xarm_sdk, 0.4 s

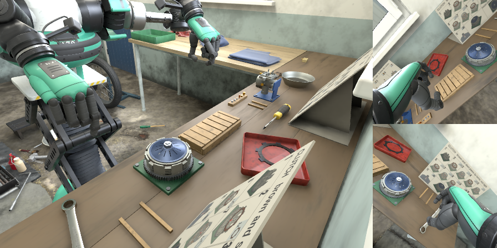R 461 -98 198, 0 0 -100, 99 17 0, 26, tips 15 18 124, 15 75 125, 7 44 74, -10 41 66, -21 40 59. L 445 302 227, 1 0 -100, -98 17 -1, 26, tips 16 -18 106, 16 -75 107, 6 -43 74, -10 -41 66, -22 -39 59. Base. Camera 858 -232 436, -56 63 -54, 75 67 0
right.set_servo_cartesian([461.1, -98.1, 197.6, 180.0, 0.1, 99.6])
right.set_gripper_position(230)
right.move_thumb(15.3, 18.4, 124.3)
right.move_index(15.1, 75.2, 125.4)
right.move_middle(6.7, 43.7, 73.8)
right.move_ring(-10.0, 40.6, 65.7)
right.move_little(-21.2, 39.6, 59.0)
left.set_servo_cartesian([445.1, 301.7, 226.5, -179.4, 0.0, -100.0])
left.set_gripper_position(231)
left.move_thumb(16.5, -18.0, 106.4)
left.move_index(16.4, -74.9, 107.5)
left.move_middle(6.5, -43.3, 73.7)
left.move_ring(-9.8, -40.8, 66.2)
left.move_little(-21.5, -39.5, 59.1)
base.move(0.0, 0.0, 0.0)

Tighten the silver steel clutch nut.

finish()
